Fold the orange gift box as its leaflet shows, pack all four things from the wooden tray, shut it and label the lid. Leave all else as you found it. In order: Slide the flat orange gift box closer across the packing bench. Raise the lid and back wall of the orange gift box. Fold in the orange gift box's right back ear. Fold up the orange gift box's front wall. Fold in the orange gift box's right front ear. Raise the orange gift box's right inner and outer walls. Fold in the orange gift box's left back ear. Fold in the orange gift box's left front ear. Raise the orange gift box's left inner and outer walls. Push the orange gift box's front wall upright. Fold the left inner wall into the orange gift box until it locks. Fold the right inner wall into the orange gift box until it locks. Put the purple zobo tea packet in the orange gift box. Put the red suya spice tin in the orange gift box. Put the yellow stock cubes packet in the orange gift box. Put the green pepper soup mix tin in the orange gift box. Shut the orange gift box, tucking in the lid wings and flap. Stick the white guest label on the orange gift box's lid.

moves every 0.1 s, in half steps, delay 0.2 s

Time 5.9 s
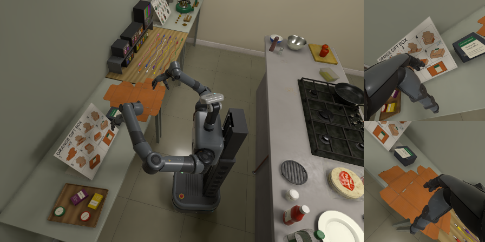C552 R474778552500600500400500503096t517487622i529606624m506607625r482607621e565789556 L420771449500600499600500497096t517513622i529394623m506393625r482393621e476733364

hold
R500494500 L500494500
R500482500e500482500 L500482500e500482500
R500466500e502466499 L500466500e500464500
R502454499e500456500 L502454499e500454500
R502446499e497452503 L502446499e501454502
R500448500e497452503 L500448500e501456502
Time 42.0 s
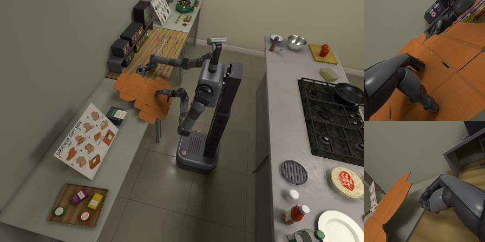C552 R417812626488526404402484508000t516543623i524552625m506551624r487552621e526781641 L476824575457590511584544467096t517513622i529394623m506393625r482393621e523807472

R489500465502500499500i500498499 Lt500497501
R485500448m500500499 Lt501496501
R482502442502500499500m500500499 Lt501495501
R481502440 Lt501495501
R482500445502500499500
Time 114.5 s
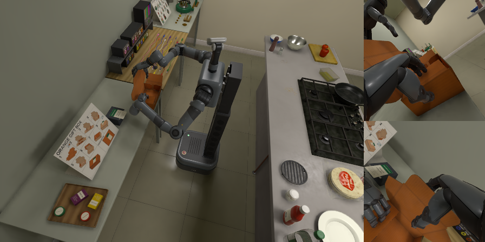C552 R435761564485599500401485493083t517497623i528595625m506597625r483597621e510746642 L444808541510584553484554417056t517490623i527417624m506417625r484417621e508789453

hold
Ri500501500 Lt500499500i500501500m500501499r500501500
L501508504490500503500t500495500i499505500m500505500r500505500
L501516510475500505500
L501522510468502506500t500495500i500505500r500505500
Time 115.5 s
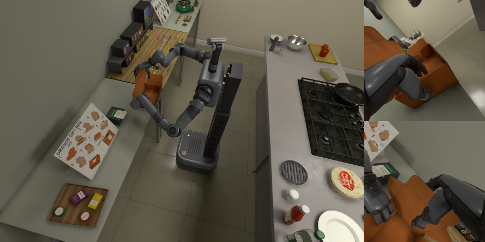C552 R438761563486599499401486493084t517497623i528597625m506597625r483597621e510746642 L444814543506596527481528406045t517483623i526424624m506418625r485425621e502784453

L500520500465500506500t500496500r500498500
Ri500499500 L502516499470500505500t500497500
R496482501 L500510497479500502500t500497500
R491458502 L499504496488500502500t500497500
R492450499 L499502496498500501500t500497500
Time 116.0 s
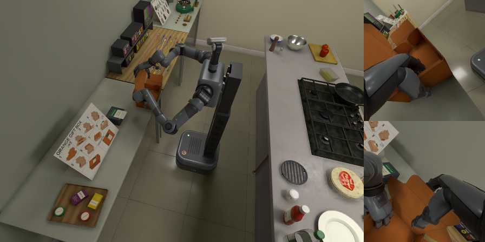C552 R437761563486599499401486493084t517497623i528597625m506597625r483597621e510746642 L444820542499600495480495402041t517477624i526421624m506418625r485425620e496779456

R499456496 L499500493504500499500t500497500
R516472491 L499500493509500498500t501494499i500504500m500502500
R535488486 L499500493510500497500t502483495i499511499m500506499r500502500
R556498479 L499500493510500497500t503474490i499517497m500509498r500504500
R575504471500498500500 L498498494509500498500t502476491i499516497r500505499
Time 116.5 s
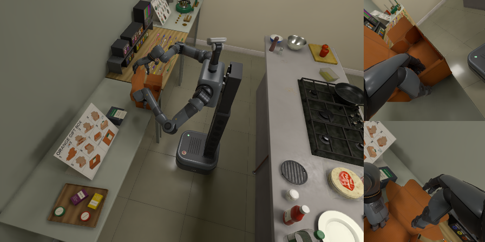C552 R438750563486599499401486493084t517497623i528596625m506597625r483597621e508741640 L443820540498600494480493402037t517473624i526422624m506418625r485425621e496779456

R581518463500496500500e503508503 L499498493509500498500t502480492i499518496m500507499r500505499
R576534459500492500500e503512503 L499500493510498499500i499519496
R565556456498486501500 L499500496507500499500i499518495m500506499r500505499
R555576453500480503500 L500500500504500499500t503485494i499517495m500505499r500504500
R550588450500476506500 L498498501504500499500t503487496i499515496r500504500
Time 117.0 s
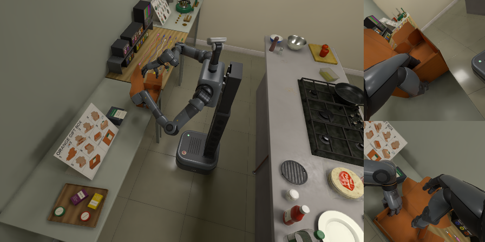C552 R456754554485599498402485490084t517497623i528596625m506597625r483597621e509743641 L443820539501600503481503402014t517459619i526430624m506428623r485429620e499780453

R548594449500474506500 L500500500504500499500t502489497m500503500r500504500
R542590454498476504500 Lt502488496i499514496m500503500r500505499
R533584462497480503500 Lt503487495i499515495m500505499r500505499
R518582477498488501500e514536501 Lr500505499
R501584492498494501500e517532504 Lt503486494i499515495r500505499
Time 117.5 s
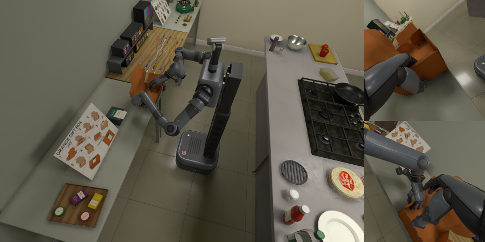C552 R469777541481598494407481470084t517497623i528596625m506597625r483597621e511756640 L443820539502600507481507402005t517455619i525435624m506433623r486433620e500781453

R493580498e517532504 Lm500504499r500505499
R491570502500498500500 Li499516495
R493546501 L500500500m500504499r500505499
hold
R500502500
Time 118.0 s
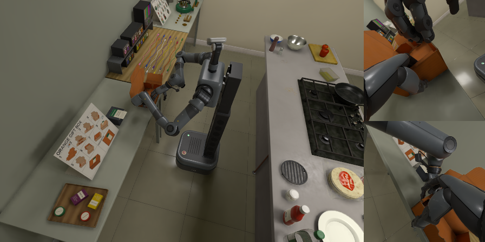C552 R470798538481598492409479464084t517497623i528596625m506597625r483597621e515765641 L443821539502600506481507402004t517455620i525435624m506434623r486434620e500781453

hold
Lt503485494i499516494m500505498r500505498
R492510509 L500502500
R484524519 L500504500
R486528520500498500500 L501506502
R493526514 L501506502
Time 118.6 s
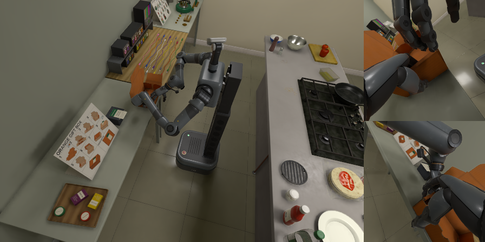C552 R469801538481598492409479463084t517497623i528596625m506597625r483597621e516766641 L443821539501600506480507402004t517455620i525435624m506435623r486435620e500781453

R498522507 L500506500
R500522503
R500524503 L500508500502500499500
Rm500498501
hold
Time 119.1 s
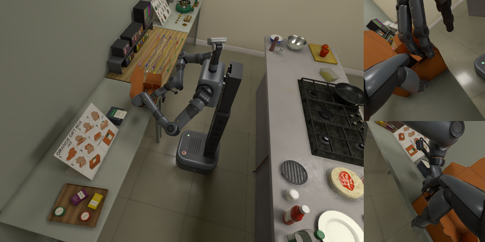C552 R467807541479597491410477463084t517497623i528596625m506599624r483597621e519768644 L443822539501600506481507402004t517455620i525435624m506435623r486435620e500781453

Rm500496502 L500506500
Lt503486494m500506497r500504499
R497520503
R497522503m500495503
hold
R497524503
Rm500494502
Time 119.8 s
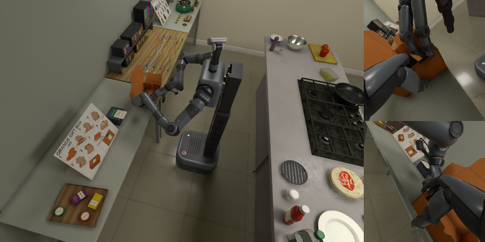C552 R468807541477597491411475463085t517497623i528596625m506599623r483597621e520769644 L443822539501600507481507402004t517455620i525436624m506435622r486435620e500782453

Lt503487495r500505498
Lt503488496i499515495m500505498r500504499
L500504500t501495498i500507498m500502499r500502499
Rm500493503 L500498500t500500499i500499500m500499500r500499500
L500496500t500501500i500499500m500499500r500499500
L499492498t500501500i500499500m500498500r500498500
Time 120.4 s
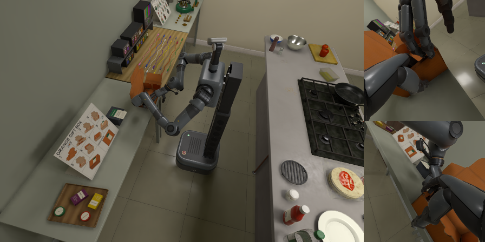C552 R468807541476597491411475463084t517497623i528596625m506599624r483597621e520770644 L443822539501600507481507402004t517456621i525435624m506435623r486435620e500782453

R498524504 L497494500t500501500i500498500m500498500r500498500
R497526505 L497496500t500503500i500496500m500496500r500496500
R497528505m500493501 L497496500m500498500r500498500
R498528507 L496496498t500504500i500499500m500501500r500499500
R498530507m500492501 L494496500t501510502i500501500m500501501
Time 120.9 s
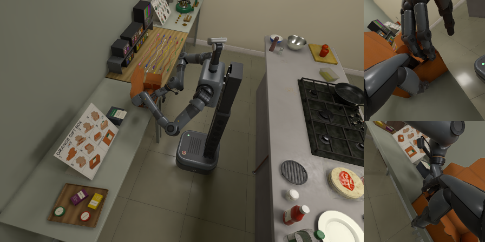C552 R468807541476597491411475463084t517497623i528596625m506598625r483597621e521770644 L444820539502600507481507402011t516459621i525432624m506431623r486432620e500781453

L496496501t501512502m500501501
R497530505m500491502 L497496500t500510502m500500501
Rm500490502 Lt500506501m500500501
hold
Rm500489502 L496504501t500502500
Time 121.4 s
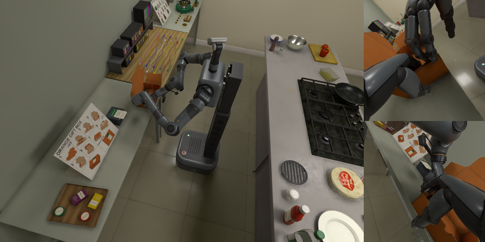C552 R468807542476597490411474462085t517497623i528596625m506599624r483597621e521770645 L444818539501600507481507402024t517472623i526431624m506432624r485431620e499781453

hold
Rm500489502
Rm500488502 L494502500
L493504501
L493504501
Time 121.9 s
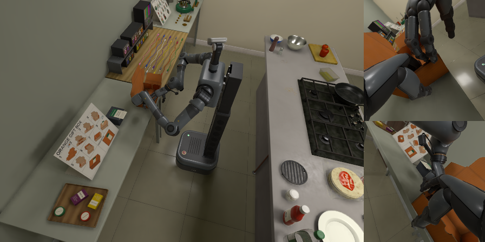C552 R468807542476596490411474462085t517497623i528596625m506599624r483597621e521770645 L444818539502600507481507402027t516475623i526431624m506431625r485431620e499781453

Rm500487502
hold
hold
R497510505t500506500i499495500m500490501r500495500e489484499 L496496501t500506500i501494500m500494500r499494500
R496490508t500512500i499489500m500487501r501490500 L496486501t500512500i501488500m500488500r499488500
R490470522t499512500i499488500r501489500 L497476503t500516500i501484500m500485500r499487501
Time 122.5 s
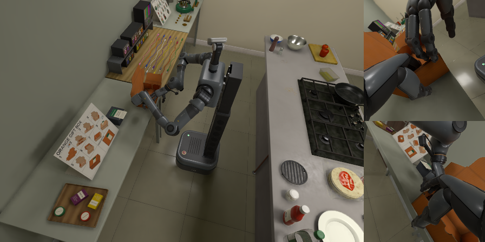C552 R468807542476597490411474462084t517497623i528596625m506599624r483597621e521770645 L443818539502600507481507402028t516475623i526431624m506431625r485431621e499781453

R487454537502500493500t499512500i499489500m500489500r501489500 L498468507498498501500t500518500i502483500m500483500r499485501
R481448555504498492500t500505500i500495500m500493500 L501462510496496501500t500518500i501484500m500483500r499484500
R476454570507496486500t501507500i500497500m500497499r501494500 L503460510497496500500r499487499
R464466588512494477500t500499500i500498500m500498500r500498500 L501462510497496500500
R456478606515490469500t500503500i500496500m500495500r500497500e524410540 L499464511
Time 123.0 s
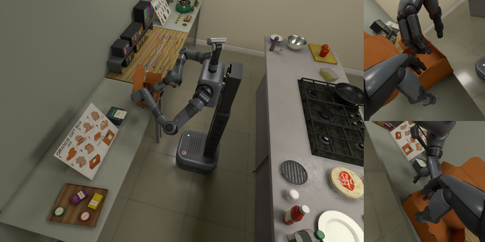C552 R464798552483598493410482461053t517513624i527581625m506582625r484581621e522761650 L442810540501600505482505402078t516500624i528406625m506406625r483407621e497778453

R453482621516486466500t500509499i500494499m500496499 L500470516498496501500i500499500
R457480636513480468500t500501500i500498500m500498500 L501472523497494500500
R479482646503468485500t500504500i500497500m500498500 L502480533497492500500
R500486649490458503500t500497500i500501500m500499500 L502488540497492500500
R513492649483456514500i500501500 L506494542497492500500
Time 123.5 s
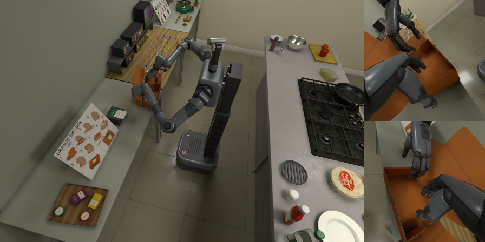C552 R454791588509599505417510445043t517518623i526576625m506578624r485578621e534738663 L442801546501600503488503401085t516504623i528403625m506403625r483403621e493775456

R517494640481456518500t500498500 L505496540498492501500
R515496629480456520500e568504518 L504498539498492501500
R511498619479458518500e543520511 L501502538497492500500e485496523
R513514602474466519500 L501508536497492500500
R517534582464476523500 L502514530498494501500
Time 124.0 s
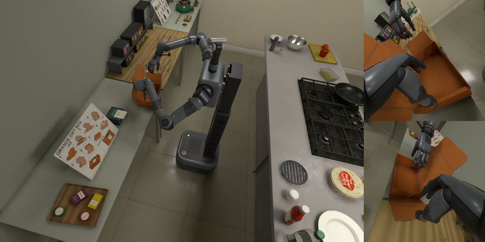C552 R456789622495599490443488419044t517516623i526577625m506577624r485578621e554735671 L444800556500600501494501400085t516504623i528403625m506403625r483403621e490776461

R523552562454486526500 L504526520
R525562542447494527500e525594495 L501534510500498500500
R522568526450500524500e520616486 L500546503
R519572513457502521500e513618476 L498556501
R510568497470500515500e507604468 L500556500
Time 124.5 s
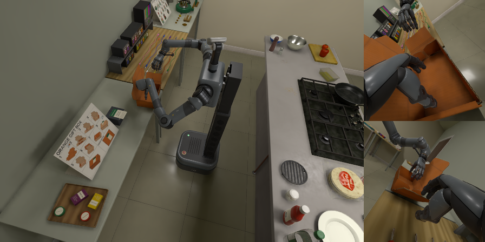C552 R461799639476584451463445425044t517517623i526577625m506577624r485578621e562749671 L444807561500600499499499400085t516504623i528403625m506403625r483403621e489777465

R503564482484500506500e498582467 L500546497
R500544479e496550477 L500530497
Re499520490
R500502497
hold
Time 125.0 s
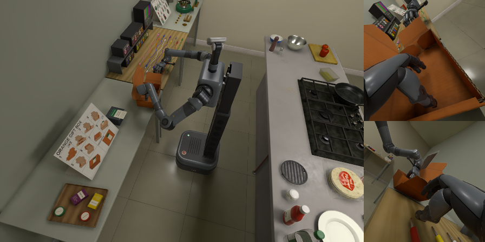C552 R462813637468570437468429437044t517517623i526577625m506577624r485578621e563773664 L444818562501600499499499400085t516504623i528403625m506403625r483403621e492781466

L500500500
hold
hold
L504498499
hold
hold
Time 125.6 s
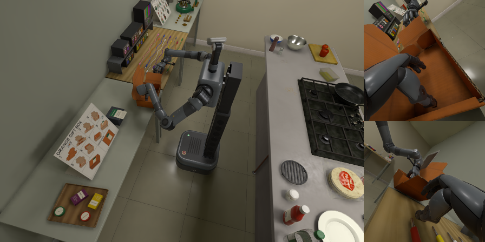C552 R462813636468571437468429437044t517517623i526577625m506577624r485578621e563774664 L444818562500600499499499400085t516504623i528403625m506403625r483403621e492781466

hold
L500508500500498500500
L501518502500496500500
L503522503500496500500
L503520503500496500500
L503520503500496500500
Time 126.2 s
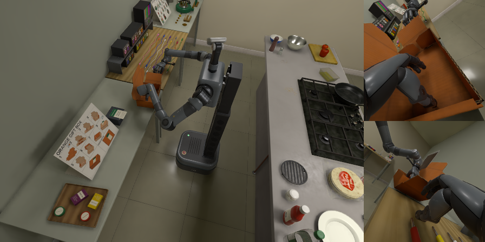C552 R462813636468571437468429437044t517517623i526577625m506577624r485578621e563773664 L444820562500600499500499400085t516504623i528403625m506403625r483403621e492782465

L503520503500496500500
L503520500
L502520499m500498501
L502520499496500498500t501499500
Lm500497501
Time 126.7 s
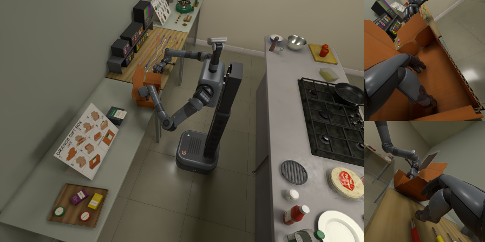C552 R462813636468571437468429437044t517517623i526577625m506577624r485578621e563773664 L445822563499600501503501400084t516504623i528403625m506405624r483403621e494784465

Lm500496502
R496502498500498500500t500497500i500503500m500503500r500502500 Lt502498501
R483498486500494500500t500494500i501506500m500506500r500505500e482512491 Lt502497501m500496502
R470494471500490500500e469520485 Lm500495501
R471484462497486500500e463516484 Lm500495501
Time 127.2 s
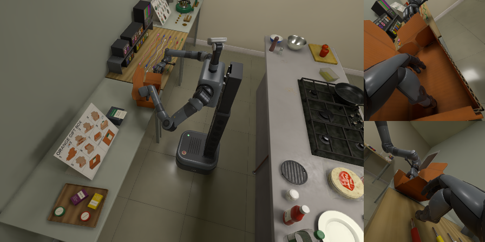C552 R462813636469571437469429437045t517516623i526577625m506578624r485578621e563774664 L445822563499600501504501400084t516505623i528403625m506405624r483403621e494784465

R479472457496484501500e468504490 Lm500494501
R483462452498480501500 Lt502497501
R482460445500476500500
R481464440502474499500 Lm500494502
R480470439506476498500 Lm500493501
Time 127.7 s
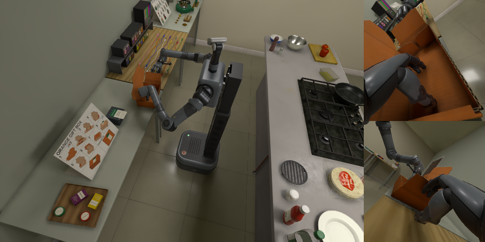C552 R457807625477569432478428434055t517511623i527582625m506582624r484583621e554776661 L445822563499600501503501400084t516504623i528403625m506404624r483403621e494784465

R482480439509484498500 Lt503497500
R485490439509492498500m500501501e479492497 Lm500493501
R488500442512496498500 Lm500493501
R489510449512500498500 Lt502498501
R491520455512500498500 Lm500492501
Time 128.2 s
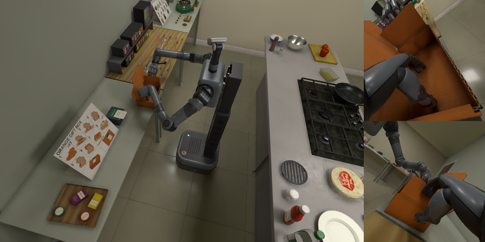C552 R453800608490574433490432427056t517511623i527582625m506583624r484583621e544774658 L445822562499600501503501400083t517503623i528403625m506404624r483403621e494784465

R490528461514500498500i500502500m500501500
R493534470517500499500i500502500
R493534480517500499500
R495524491512500498500m500502500 Lm500491501
Rm500502500
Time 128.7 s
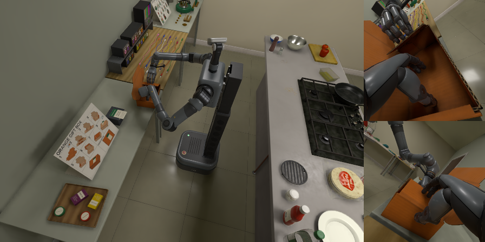C552 R452806597492583445489444418056t517510623i527583625m506582624r484583621e541774657 L445822562499600501503501400083t517503624i528403625m506404625r483403621e494784465

hold
R497504503 Lt502499500
Lm500491500
R496506501503500497500t500504500i500496500m500497500r500497500 Lm500490500
R495512494516500497500t500506500i499495500m500495500r500495500 Lt501500500
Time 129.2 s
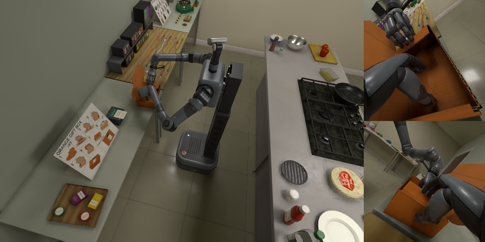C552 R451807596492585447489447416057t517510623i527583625m506584624r484583621e540774657 L445822562499600501503501400083t517503624i528403625m506404625r483403621e494784465

R494520490527500495500i500495500r500495500
R495528491535500494500t500499500i500501500m500501500r500495500e481470506 Lm500495500
R496534493536500496500t500506500i500498500m500499500r500497500 L502518499t500498500i500501500
R495534494536500496500 L502506499t500494501i500503501m500501501
R497532497536500493500i500496500r500498500 L500490500t500491501i500505501m500503500
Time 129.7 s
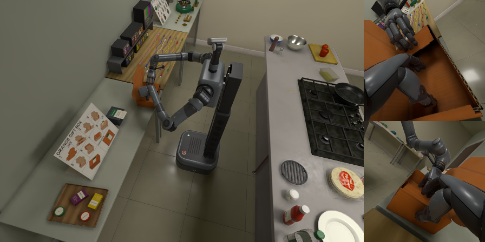C552 R451811595495593463487463408049t517514623i526579625m506581624r485577621e538770658 L445822563499600501504501400087t517504624i528403625m506398624r483403621e494784465

R497528497537500495500t500505500i500496500m500498500r500498500 L501472502t500494501
R499522498537500495500t500504500i500496500m500497500 L500456500t500505499i500497499m500504499
R502516499533500496500t500504500i500497500m500497500r500498499 L502442499m500503500
R500514500526500496500t500504499i500497500m500497500r500497499 L500432500
R500510503517500499500t501505499i500497500m500497500r500499500 L501434502i500499500
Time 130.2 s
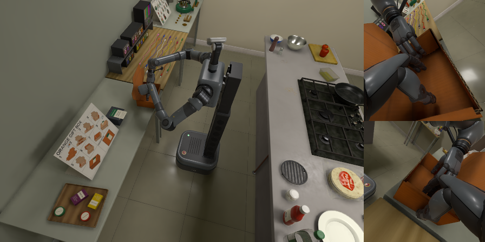C552 R451818595500600496486496401040t517520623i526574624m506579624r485574621e532764657 L445817563500600499503499400077t517498624i528407625m506401624r483403621e492782465

R501506504t500506499i500496500m500497500 L504442502500496500500
R502504506500500500500t500506499i500496499m500497499 L515454506502490499500
R501502507494500500500t500507499i500495499m500497499r500499500 L528466508503482500500
R501500507490500501500t501507499i500494499m500497500 L542478512503472500500
R502500509490500501500t501507499i500494499m500497500 L555488516504462502500
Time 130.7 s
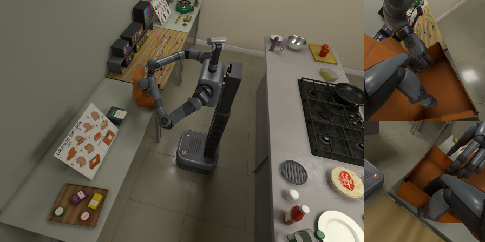C552 R451820596501600509486509401030t517526623i526570624m506574624r485572621e530763656 L447801563500600500507500400084t517503623i528403625m506403624r483403621e489777465

R502500509490500501500t501507499i500492499m500497500r500498500 L569492523504454502500
R502500509491500502500t501509498i499491498m500496499 L579494528505450503500
R501502507491500502500t501510498i499490498 L574498535507452502500
R500502506490500501500t501511497i499490497m500496499r500498500 L562502539508458504500
R500502503492500499500t501512497i499489497m500495499 L547506547508466506500
